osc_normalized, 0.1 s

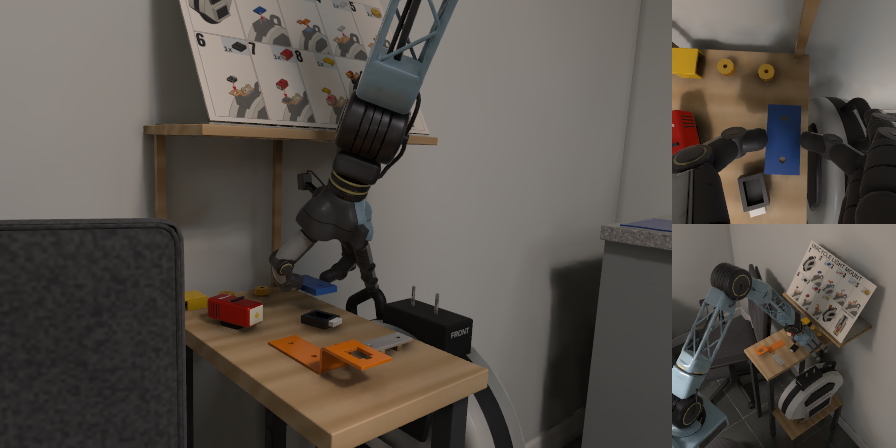R 822 -56 839, 45 -11 -89, -24 -97 0, 37, tips 0 -32 158, 30 107 170, 0 29 160, -30 112 168. Base. Camera 308 559 1059, 60 -79 -15, -79 -61 3

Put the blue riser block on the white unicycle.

[-0.099, -0.084, 0.050, 0.000, 0.000, 0.000, 0.72, 0.000, 0.000, 0.000, 0.000, 0.000, 0.000, 0.000, 0.000, 0.000, 0.000, 0.000, 0.000, 0.000, 0.000, 0.000]
